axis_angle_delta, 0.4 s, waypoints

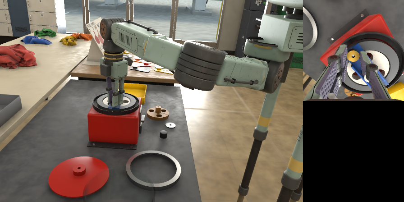R 712 -22 176, 0 0 -100, 80 -60 0, 23. Base. Camera 568 794 554, 1 -91 -42, -100 -4 6

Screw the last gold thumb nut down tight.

position: 0.0 0.0 0.0; rotation: 0.00 0.00 -1.00 48.6; gripper: 1.3
base: 0.0 0.0 0.0
